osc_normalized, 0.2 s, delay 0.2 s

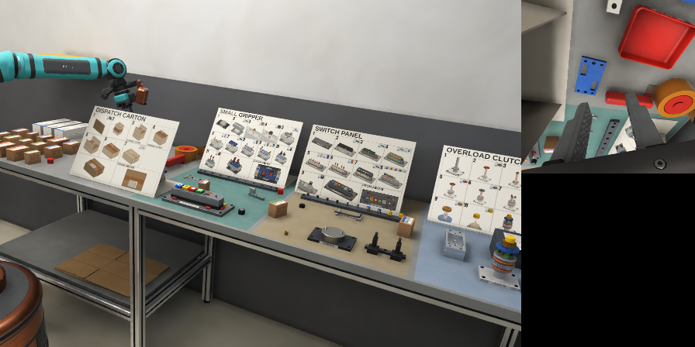R 669 -257 203, 16 -31 -94, 88 48 -1, 38. Base. Camera -656 -1514 601, 86 40 -32, 45 -89 9

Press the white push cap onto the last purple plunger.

[0.003, 0.070, -0.261, -0.031, 0.001, -0.169, 0.31, 0.000, 0.000, 0.000]
